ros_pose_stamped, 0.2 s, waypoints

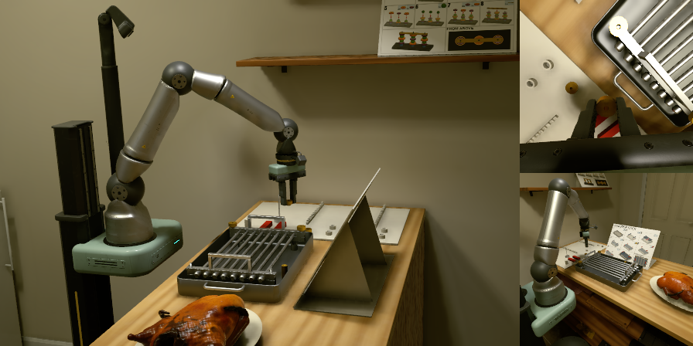R 502 195 136, 0 0 -100, -62 -78 0, 26. Base. Camera 1052 -1711 690, -31 92 -23, 95 31 -4
pose: {position: {x: 0.5021, y: 0.1948, z: 0.1361}, orientation: {x: -0.944, y: 0.330, z: -0.001, w: 0.001}}
gripper: {position: 0.0258}
base: {forward: 0.0000, left: 0.0000, turn_left: 0.000}

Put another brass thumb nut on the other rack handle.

pose: {position: {x: 0.4862, y: 0.1459, z: 0.1493}, orientation: {x: -0.963, y: 0.268, z: -0.001, w: 0.001}}
gripper: {position: 0.0002}
